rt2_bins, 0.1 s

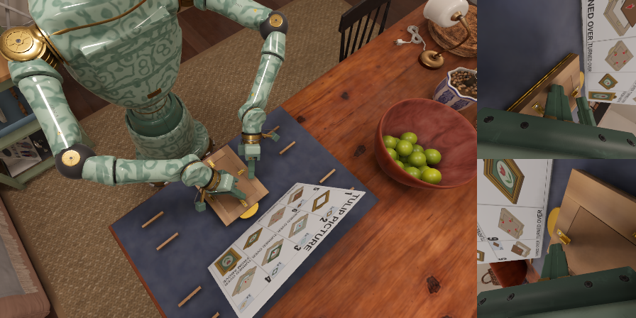R 674 8 67, 58 45 -68, -54 -42 -73, 0. L 633 87 49, 57 -44 -69, 54 -42 73, 0. Base. Camera 833 -159 886, -30 27 -91, 63 77 2

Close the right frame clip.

0 120 114 128 128 128 128 255 128 128 128 128 128 128 255 128 128 128
